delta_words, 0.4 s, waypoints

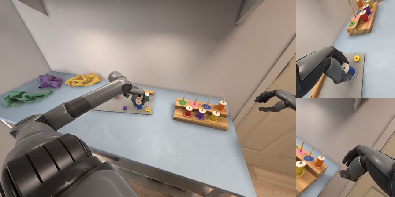R 526 368 396, -18 87 47, 7 -46 88, 23, tips 17 27 123, 25 66 125, 6 66 125, -14 67 121. L -56 491 539, 0 100 -1, -84 -1 -54, 29, tips 17 -23 123, 25 -68 124, 6 -69 124, -13 -40 64. Base. Head 41 40. Camera 547, 0 64 77, 100 0 0

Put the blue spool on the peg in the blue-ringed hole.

R right 0 open 1t500500500i500500500m500500500r499500500 L up 45 away 1 tipaway 0 close 15t500496499i500502500m500501500r500499498 B500500500 E500500
